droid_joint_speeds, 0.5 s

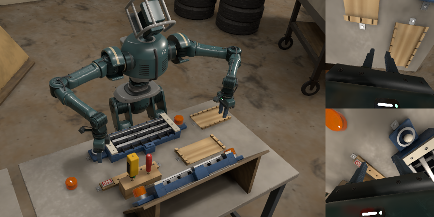R joints 81 79 -85 98 -92 86 -41, 418 -448 109, 0 1 -100, -87 50 0, 76. L joints 89 55 -91 103 89 -89 -48, 460 262 131, 0 0 -100, -99 10 0, 30. Torso joints 434. Base. Camera 1508 -858 1296, -65 44 -61, 52 85 7

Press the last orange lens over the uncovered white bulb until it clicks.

[-0.05, -0.10, 0.07, -0.89, 0.03, 0.00, -0.79, 0.31, 0.00, 0.00, 0.00, 0.00, 0.00, 0.00, 0.00, 0.72, 0.000, 0.000, 0.000, 0.000]
